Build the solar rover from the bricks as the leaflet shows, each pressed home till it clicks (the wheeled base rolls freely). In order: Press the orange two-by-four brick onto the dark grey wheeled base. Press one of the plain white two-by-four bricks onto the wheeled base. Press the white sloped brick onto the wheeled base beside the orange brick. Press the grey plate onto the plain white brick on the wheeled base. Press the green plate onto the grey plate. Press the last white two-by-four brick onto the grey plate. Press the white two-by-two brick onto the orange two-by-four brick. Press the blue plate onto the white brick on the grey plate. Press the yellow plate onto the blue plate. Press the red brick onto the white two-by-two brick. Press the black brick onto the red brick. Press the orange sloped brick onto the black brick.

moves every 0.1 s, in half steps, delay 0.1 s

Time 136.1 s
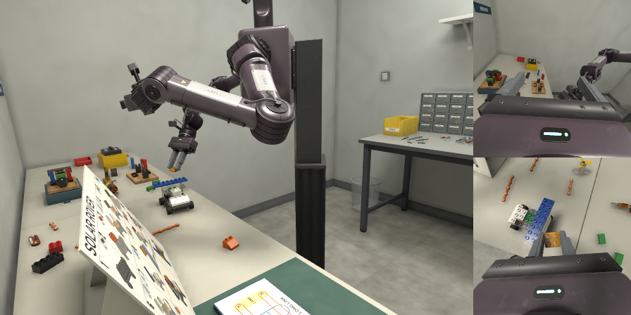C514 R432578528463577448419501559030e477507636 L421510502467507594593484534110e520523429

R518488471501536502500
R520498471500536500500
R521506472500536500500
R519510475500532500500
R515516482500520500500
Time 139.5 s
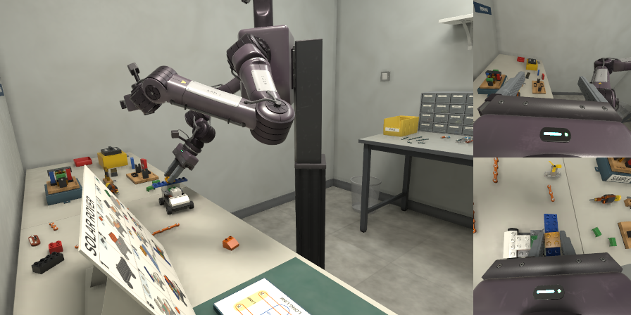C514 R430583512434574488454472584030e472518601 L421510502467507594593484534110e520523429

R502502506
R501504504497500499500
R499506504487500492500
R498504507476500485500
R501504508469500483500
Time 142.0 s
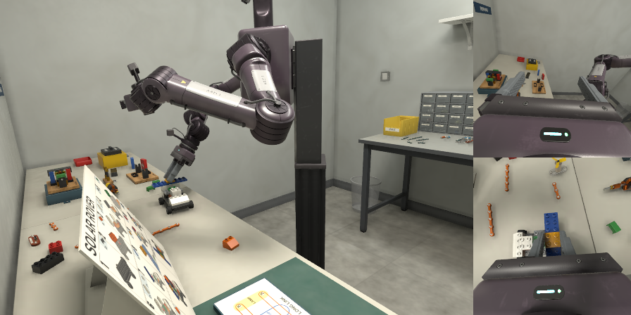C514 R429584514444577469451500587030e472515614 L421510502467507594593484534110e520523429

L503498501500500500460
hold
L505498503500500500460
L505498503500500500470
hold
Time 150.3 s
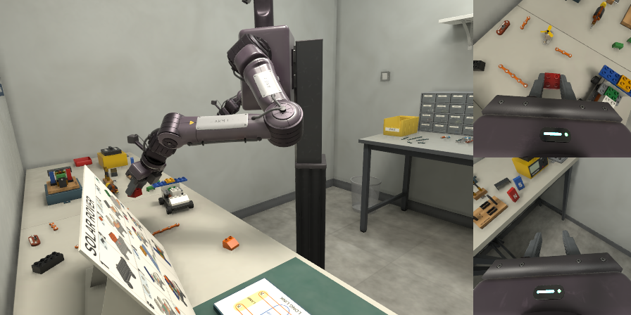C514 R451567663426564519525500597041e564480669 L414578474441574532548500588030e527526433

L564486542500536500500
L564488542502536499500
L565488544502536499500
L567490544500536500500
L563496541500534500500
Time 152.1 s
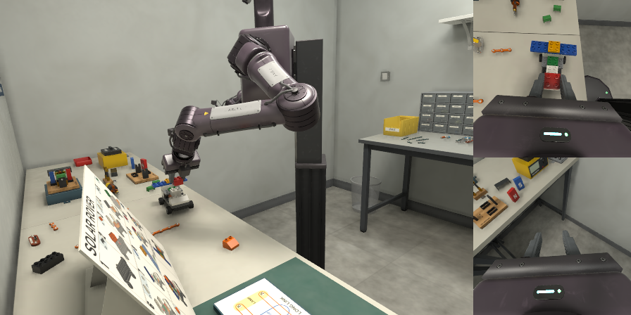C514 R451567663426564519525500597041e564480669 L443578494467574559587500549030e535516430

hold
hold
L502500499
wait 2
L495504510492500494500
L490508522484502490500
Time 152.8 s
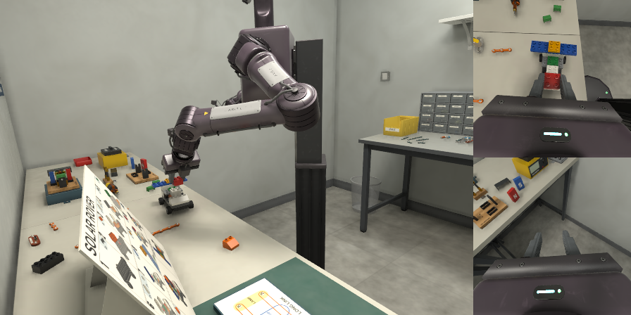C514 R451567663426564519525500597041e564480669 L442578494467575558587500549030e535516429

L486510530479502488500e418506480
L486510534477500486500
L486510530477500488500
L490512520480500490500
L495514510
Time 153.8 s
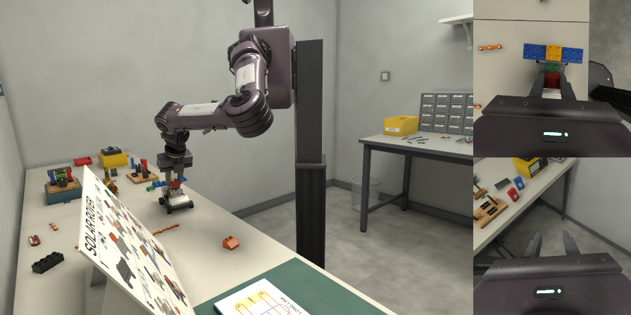C514 R451567663426564519525500597041e564480669 L438585504479590539588500548030e506518425

L503500495
hold
L503500497
L505504496503500501500
L504504494513500506500
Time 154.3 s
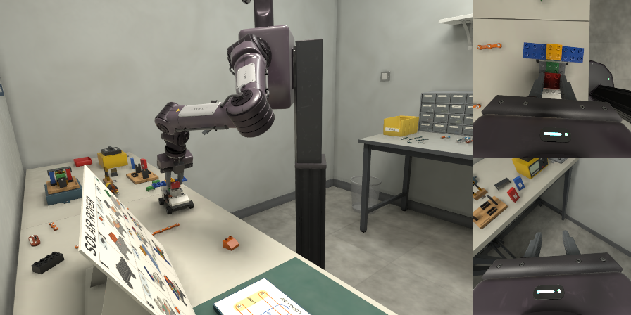C514 R451567663426564519525500597041e564480669 L438585503479589539587500548030e507517425

L504502494525500513500
L508500493531500517500
L508502493528500516500
L505504496518500509500
L501508497
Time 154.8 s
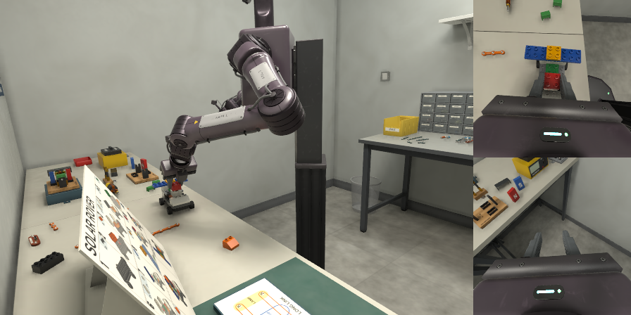C514 R451567663426564519525500597041e564480669 L439585501468575558587500549030e525518427

L501514497
L503518497
L503514497497500497500
hold
L503508497497500499500
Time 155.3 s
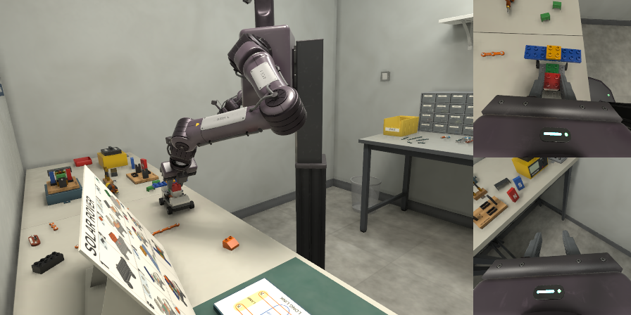C514 R451567663426564519525500597041e564480669 L439586502468574559588500548030e525518427

L501502497500500500500
L502500499
hold
hold
hold
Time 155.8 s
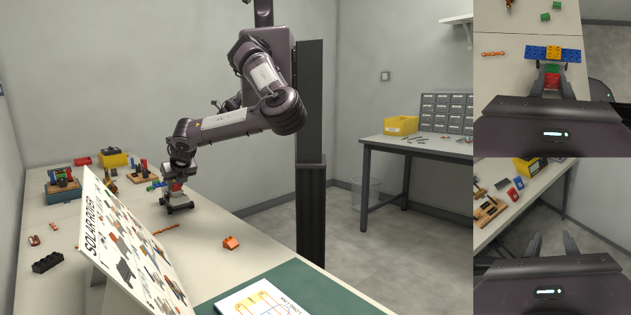C514 R450567663426564519525500597041e564480669 L439586501468574559588500548030e526518427

L502500499500500500524
hold
hold
hold
hold
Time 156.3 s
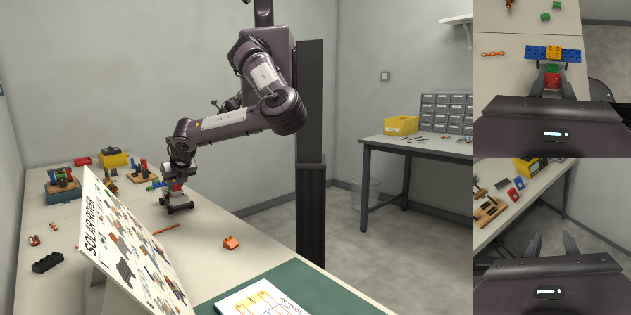C514 R451567663426564519525500597041e564480669 L439586501468574559588500548039e526518427

hold
L501494497
L502476499
L499458498
L489450487500492500500
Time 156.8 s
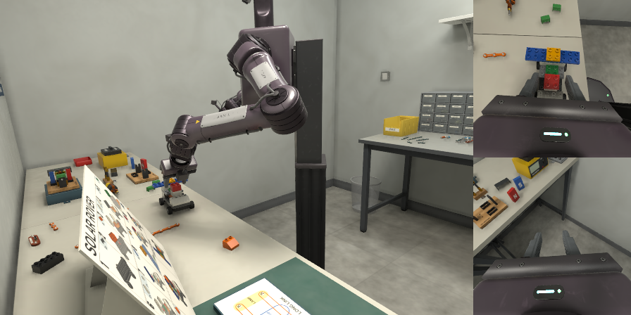C514 R450567663426564519525500597041e564480669 L439583501468574559587500548054e526517427

L478450476500480500500
L468464464500472500500
L461480456500466500500
L457492451500462500500
L454498450501462502500
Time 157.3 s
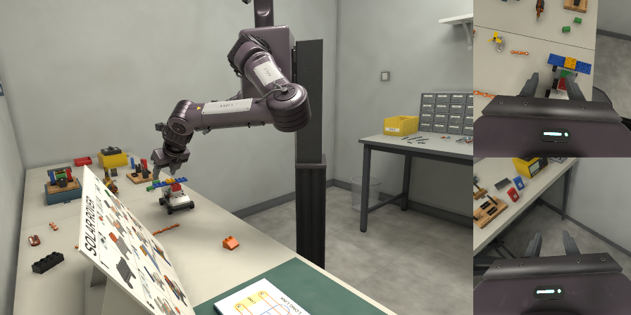C514 R451567663426564519525500597041e564480669 L431573493455574549574499568054e529516427

L454502450501464502500
L456504449500464500500
L458508448500462500500
L458508448500462500500
L459508450498464501500
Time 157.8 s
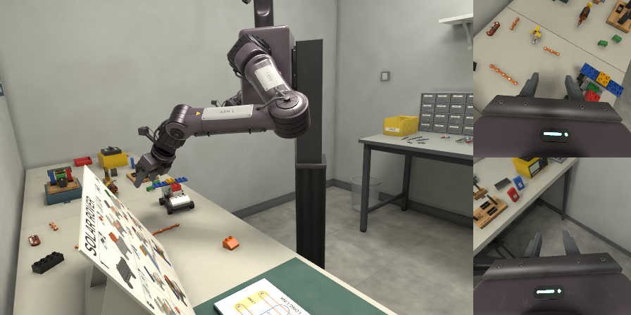C514 R450567663426564519525500597041e564480669 L418575479440574531545499589054e530520430

L459508450499464503500
L461510450501462502500e486526515
L461508450500462500500e481528514
L461508450500464500500e475524512
L460508448500464500500e472522511
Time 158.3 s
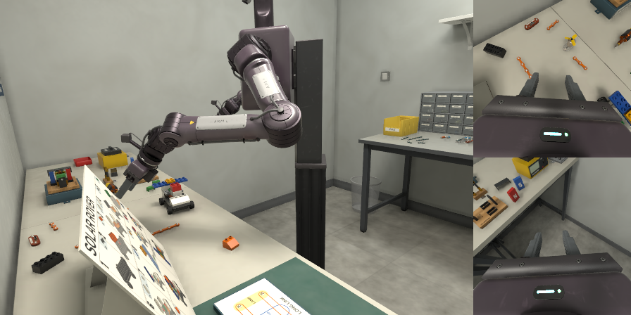C514 R451567663426564519525500597041e564480669 L406577465433574508511499599054e526527433

L462510447500464500500
L463508449498464501500
L463508449498462501500
L463508449500462500500
L463508451501464502500
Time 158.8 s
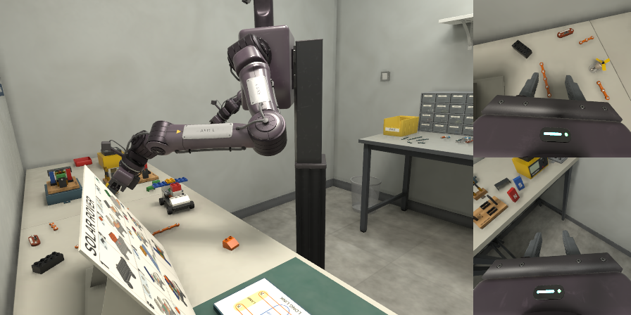C514 R450567663426564519525500597041e564480669 L395580451435574484476500597054e517532436

L465508450499464503500e456516514
L465508450498464501500
L465508450500464500500
L465508450500464500500
L467510450500462500500
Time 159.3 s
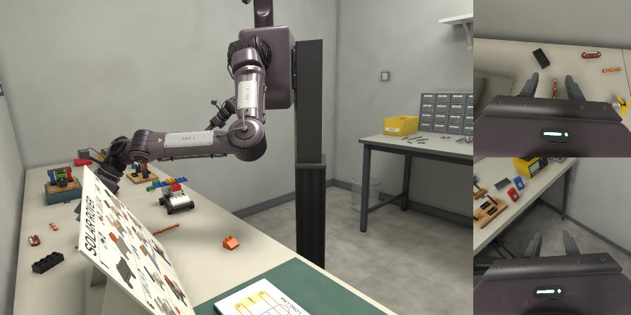C514 R450567663426564519525500597041e564480669 L384583437444574462444500583054e504536440

L468512452500462500500
L468516453500464500500
L469520455499464503500
L470524457499464503500
L475530462500464500500
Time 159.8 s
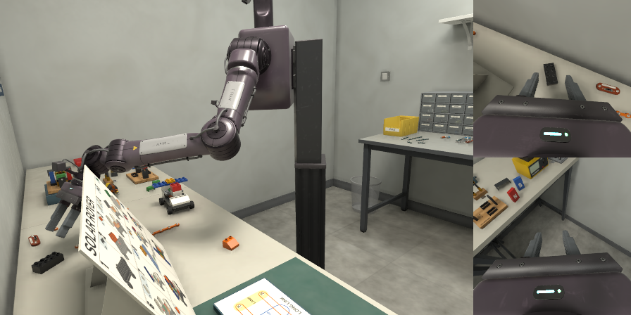C514 R450567663426564519525500597041e564480669 L374588424461573445418500558054e487535444

L482536470500468500500
L491534484500480500500
L498526494
L504514499
hold
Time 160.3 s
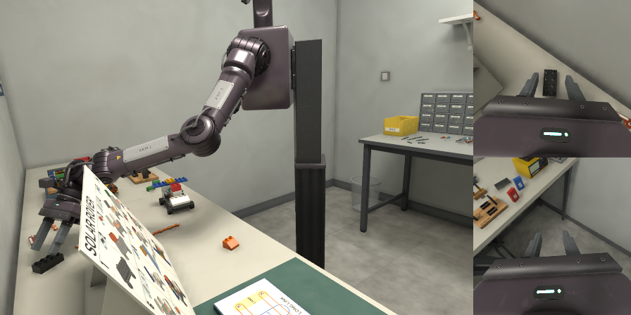C514 R450567663426564519525500597041e564480669 L370597418473574438408500540054e474534450

hold
hold
hold
hold
hold
L503498501
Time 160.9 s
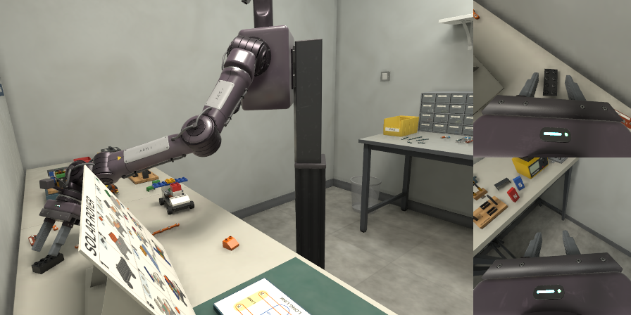C514 R450567663426564519525500597041e564480669 L371597418472574438409500541054e474534450

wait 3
L503512497500496500500
L504526492498494501500
L504528494
L503522497
L502512499
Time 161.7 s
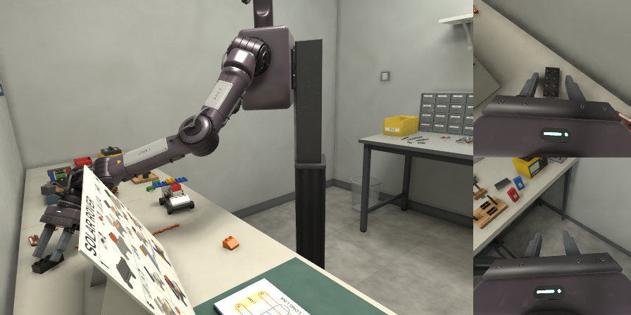C514 R450567663426564519525500597041e564480669 L371602417474573437408500538054e472534452

hold
hold
L504498499500500500460
L502498499500500500460
L502498499500500500460
L503500501500500500460
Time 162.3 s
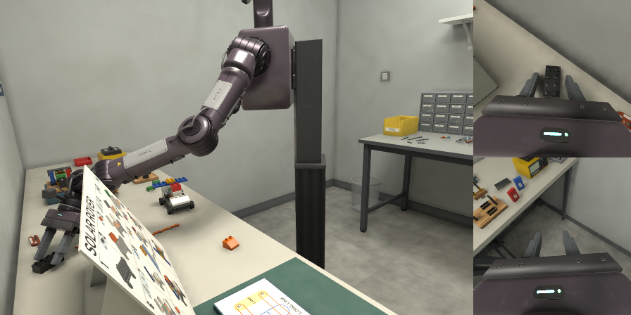C514 R450567663426564519525500597041e564480669 L371604417474573437408500538051e471534453

L503500501500500500463
hold
L502496499
L503478501
L504458507
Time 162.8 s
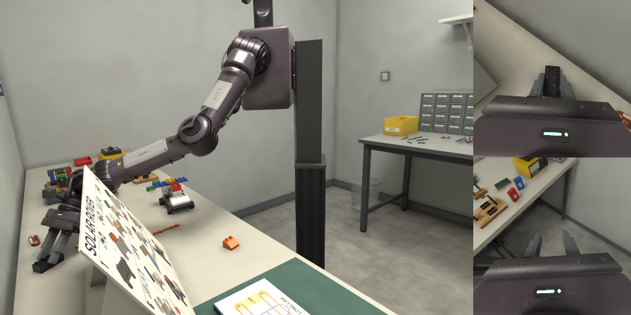C514 R450567663426564519525500597041e564480669 L371603418474573437408500538030e471534453

L509446529500506500500
L513444553500512500500
L516450575500516500500
L517458591500518500500
L519468599502520499500
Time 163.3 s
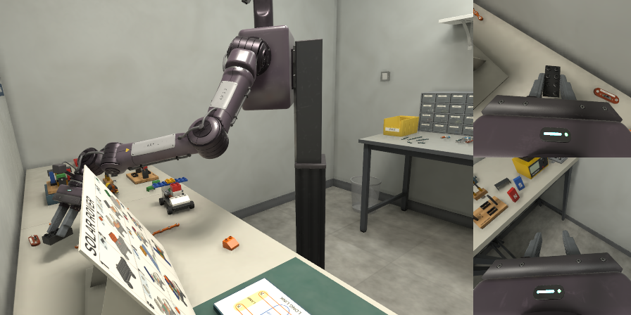C514 R451567663426564519525500597041e564480669 L374589431468573440412500547030e479535448

L520474601502520499500
L520478601500518500500
L520480601500518500500
L519480593500516500500
L517484579500514500500
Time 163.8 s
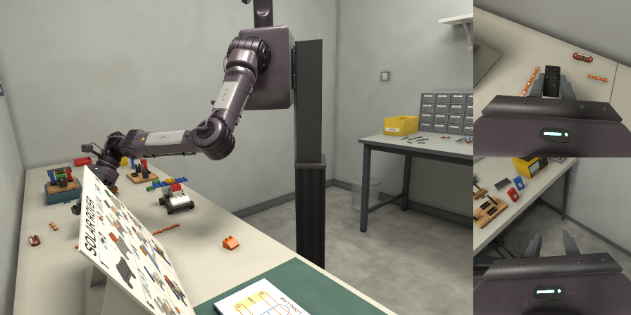C514 R450567663426564519525500597041e564480669 L379583460457573447422500563030e482536446

L513488561502512499500
L510490545502510499500
L505494523
L502498506
hold
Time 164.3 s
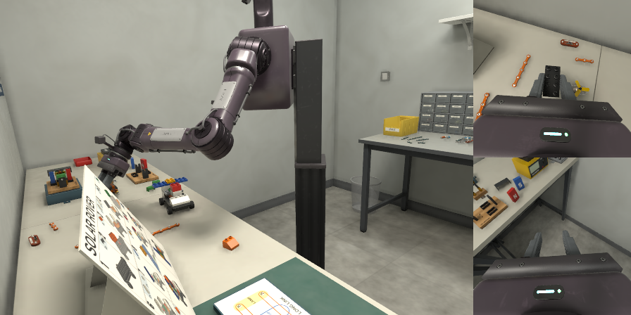C514 R451567663426564519525500597041e564480669 L381580473453574451427500569030e481536447

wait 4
L503500497
hold
L501498497
hold
hold
B497500500
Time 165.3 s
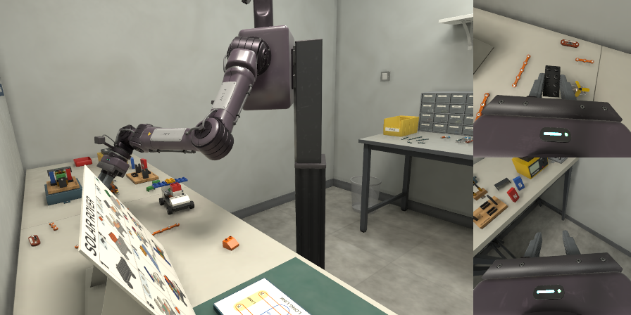C514 R451567663426564519525500597041e564480669 L381580472453574451427500569030e481536447

B488501500
B475503500
B463504500
B453504501
B445505501
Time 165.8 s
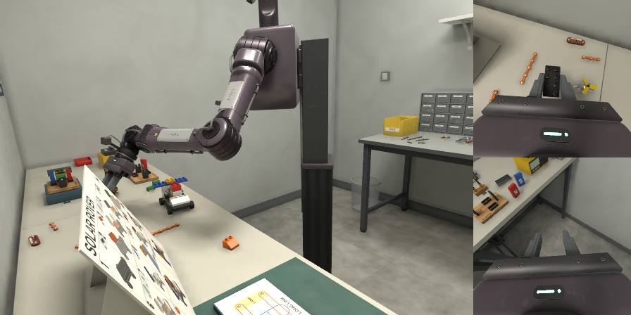C514 R459567660426565519525500597041e574480665 L390581469454574451427500569030e491536443

B440506500
B439506500
B440505501
B444505501
B451505500
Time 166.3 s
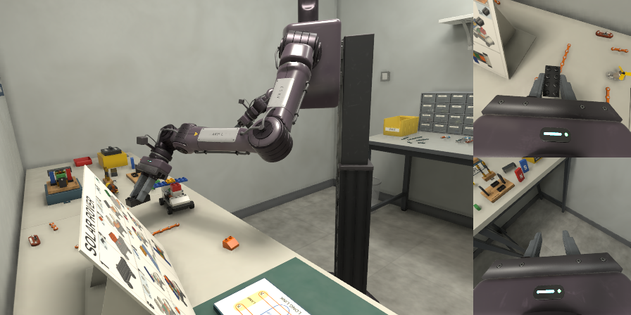C514 R491567648426564519524500597041e604480655 L422580457453574451427500568030e522536433

B459504500
B470503500
B482502500
hold
hold
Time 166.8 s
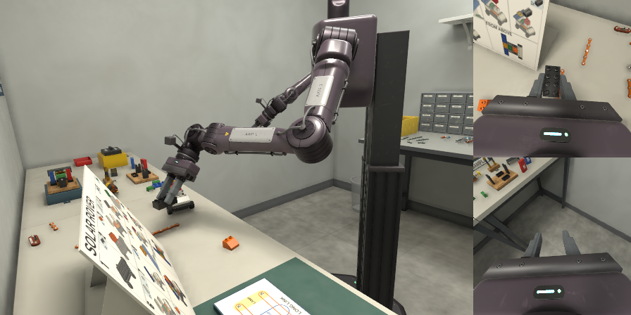C514 R510566641425564519524500597041e623480648 L442580450453574451427499569030e541536426

hold
hold
hold
hold
hold
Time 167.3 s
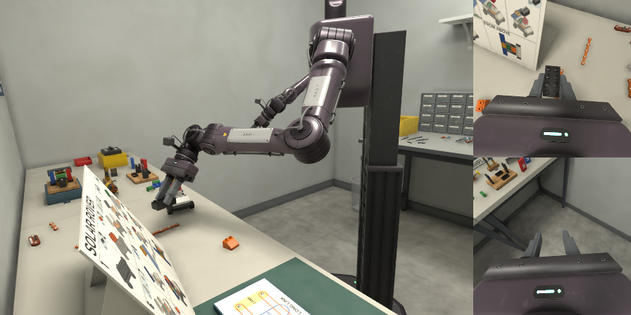C514 R509567642426564519524500597041e623480648 L440580451454574451427500568030e541536426

hold
hold
hold
L506494519500504500500
L511490541500506500500
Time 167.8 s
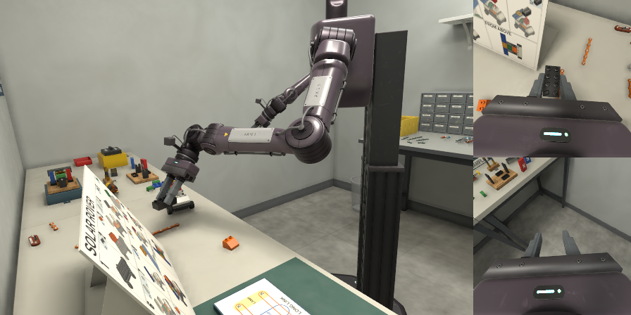C514 R509567642426564519524500597041e623480648 L441580451454574451427500568030e541536426

L513486561500510500500
L514482577500512500500
L517480591500514500500
L519480599500516500500
L520480601500518500500
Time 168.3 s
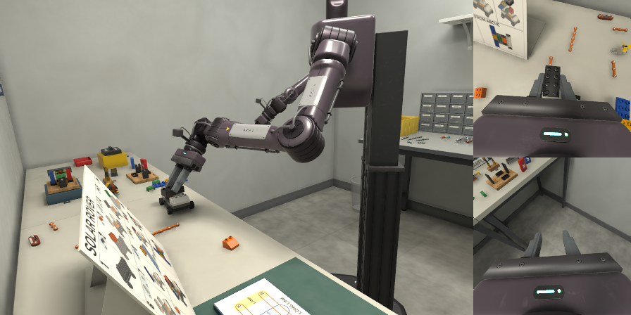C514 R509567642426564519524500597041e623480648 L444576469449573455434500575030e536536429

L519480599502518499500
L518484597502516499500
L517490593500514500500
L515498579500512500500
L513506561502510499500
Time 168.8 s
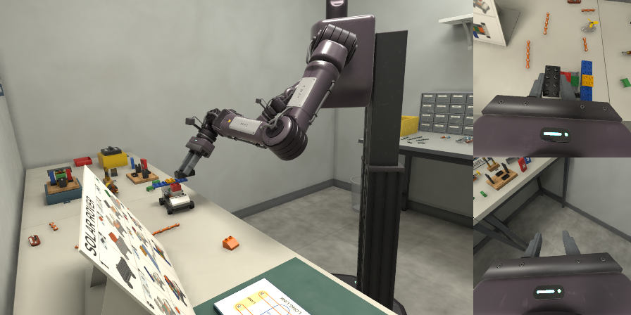C514 R509567642426564519524500597041e623480648 L449572497443573464447500585030e527536439

L509516535502506499500
L504520513
L503514501
L501504497
hold
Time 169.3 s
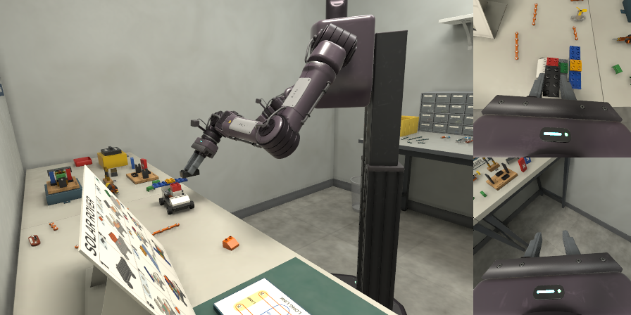C514 R509567642426564519524500597041e623480648 L451576506441574467451500587030e525536444

hold
hold
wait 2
L487498492492502496500
L472500486483500493500
L462500481478500490500
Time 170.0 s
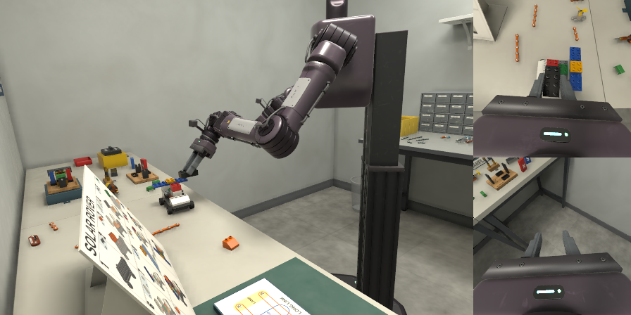C514 R510567642426564519524500597041e623480648 L448576505443574464451505587030e524536445

L460502479477500488500
L462504479477500488500
L469504481480500492500
L481508487490500495500
L491512492
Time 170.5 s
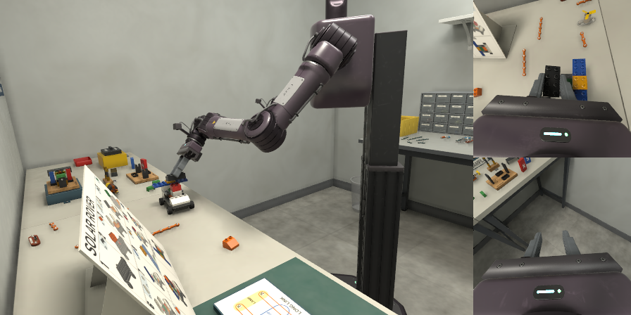C514 R509567642426564519524500597041e623480648 L438577501450570449452527584030e518534454

L499512496500500500500
L501508497
L503504497
hold
L503500495
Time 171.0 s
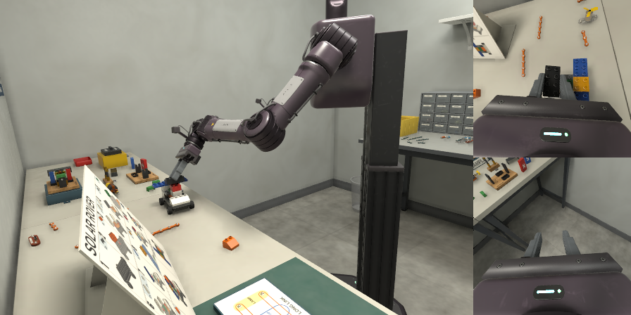C514 R509567642426564519524500597041e623480648 L438580500450570449453527584030e517534455

L503500495
L504502494
L504504494
L504504492513500506500
L503506491526500515500
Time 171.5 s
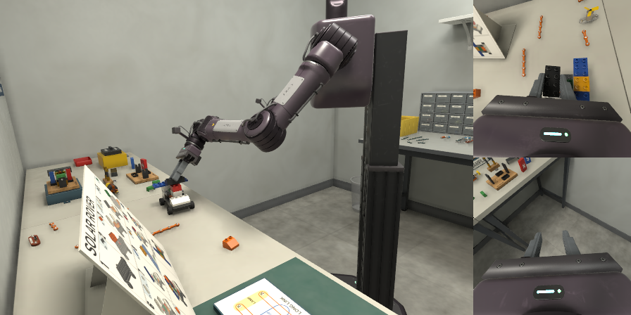C514 R509567642426564519524500597041e623480648 L438580500449570450452526584030e517534454

L505504490531500517500
L506504492530500516500
R501498497 L504506494520500510500
L501510496
L501516496
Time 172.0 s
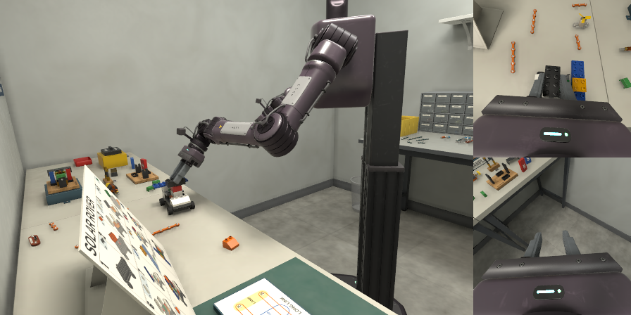C514 R510567641426564519524500597041e623480648 L439581498440573467451500587030e523535443

L501520496499500498500
L500520494499500496500
L502518493501500496500
L502512493
L501504497500500500500
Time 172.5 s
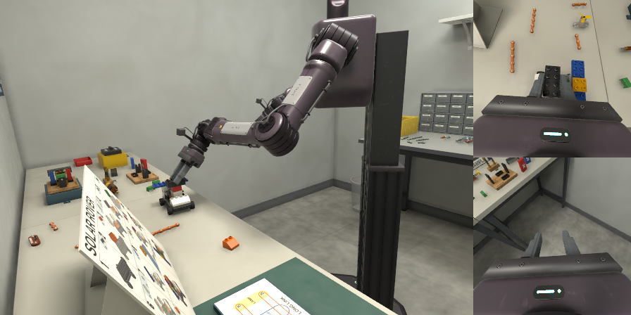C514 R510567642426564518524500597041e623480648 L439581498440573467451500587030e523535443

L501502497
hold
hold
L503498497
hold
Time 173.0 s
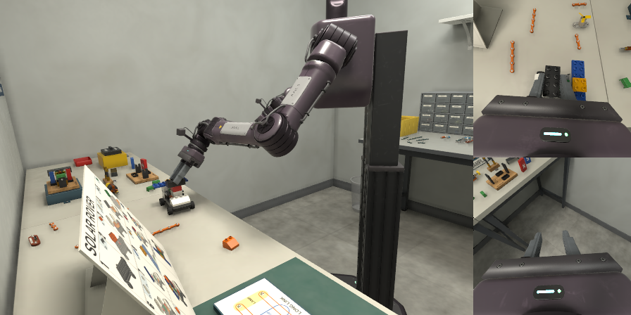C514 R509567642426564519524500597041e623480648 L439581498440573467451500587030e523535443

hold
hold
L502498499500500500524
hold
L501498497
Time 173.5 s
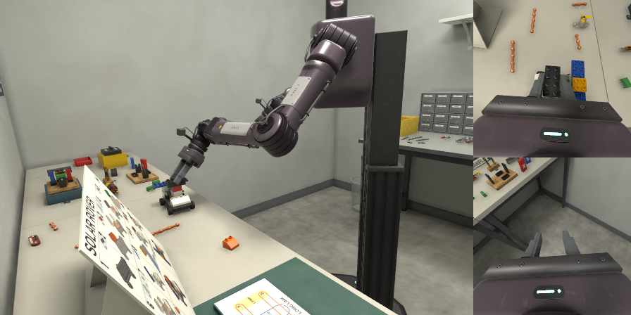C514 R509567642426564518524500597041e623480648 L439581498440573466451500587030e523535443

hold
hold
hold
L501498497
L501484497
L503464495
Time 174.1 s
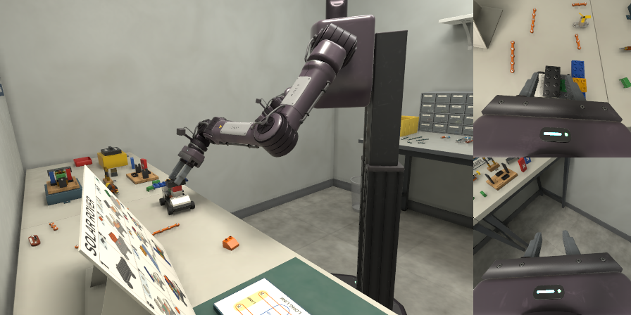C514 R509567642426564519524500597041e623480648 L439581498440573466451500587054e523535443

L511450482500508500500
L524446465502516499500
L539464444501526497500
L549490430501534497500
L551508425501536497500
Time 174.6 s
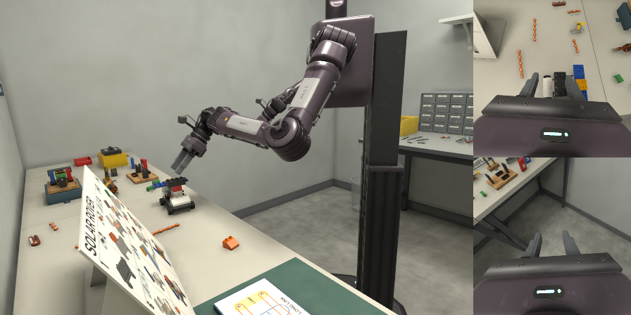C514 R509567642426564518524500597041e623480648 L443570491438574474462500592054e533537434

L551516425499536498500
L551520425499536498500e607490449
L551524425501536496500e600476451
L553526424501536496500e584452442
L555524423499536496500e575434438
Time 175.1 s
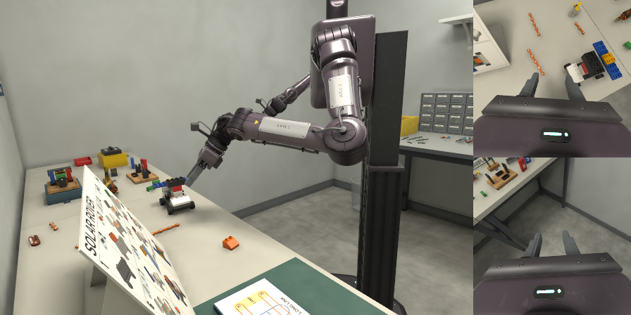C514 R509567642426564518524500597041e623480648 L458574471435576498497500600054e563535418

L556524425499538496500e572432450
L554524426501538496500e568438463
L556526425499536496500e562448478
L555528428499536498500
L553532430499536498500e543474497
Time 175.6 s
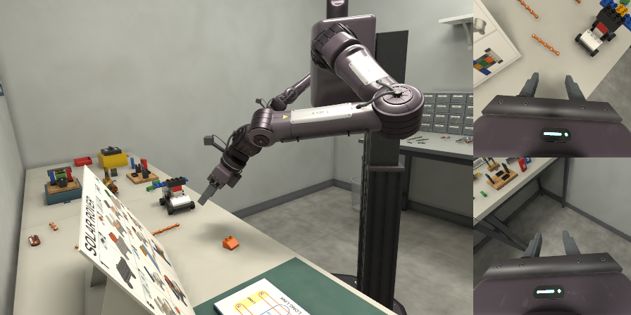C514 R509567641426564519524500597041e623480648 L473581451441578520532500595054e583518405

L552538433499536496500e531494505
L545544444499532496500e511496501
L533548458499528498500e491490492
L520544477499518498500e485494492
L510534491499508498500e489502497
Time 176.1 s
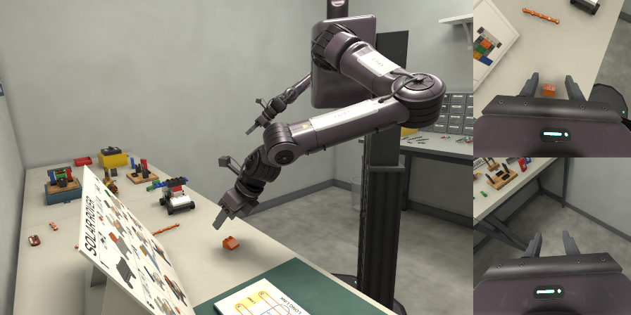C514 R510567641426564519524500597041e623480648 L485592434452579537561500579054e589514405

L504518499
L502506499
hold
hold
hold
